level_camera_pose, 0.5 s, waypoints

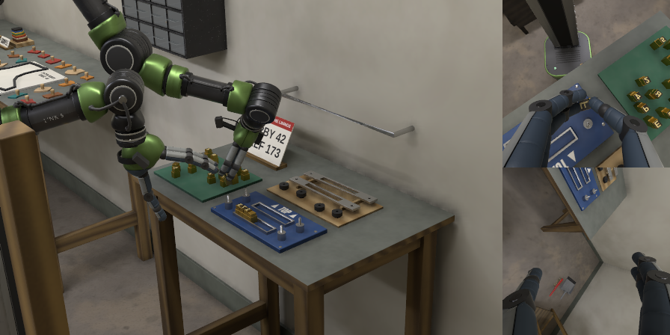R -161 659 1374, 67 74 6, 74 -67 7, 126, tips 0 -75 146, 12 74 147, -12 74 147. L -96 794 1755, -46 89 -1, 6 4 100, 6, tips 0 12 145, 12 -8 145, -12 -13 147. Base. Camera 888, -2 41 91, 100 4 0
R460665594567574506574433507126t500500500i500500500m500500500 L476699689454589499506504600006t500500500i500500500m500500500 B500500500

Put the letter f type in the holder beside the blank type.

L483699673505595468427525563000t500495498m500506498
